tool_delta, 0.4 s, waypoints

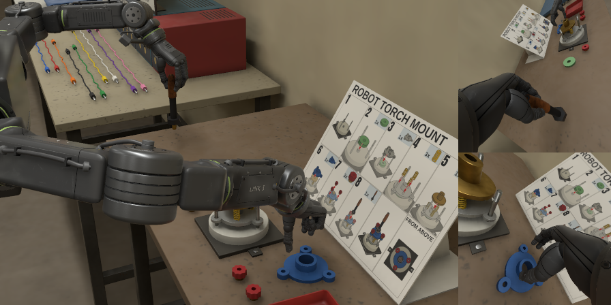R 120 650 898, 0 100 0, 61 0 79, 55, tips 13 5 105, 20 73 105, 5 73 105, -9 34 52, -18 33 47. L -160 525 1406, 0 100 0, -90 0 43, 15, tips 12 -24 105, 18 -52 106, 3 -50 105, -10 -45 102, -23 -46 92. Base. Camera 715, -1 46 89, 100 2 0

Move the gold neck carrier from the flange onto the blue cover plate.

R644520431500500500501t500500500i500501500m500500500r500500504l500500503 L500500500500500500485t502486496i499514495m501501500r500500500l500500500 B500500500
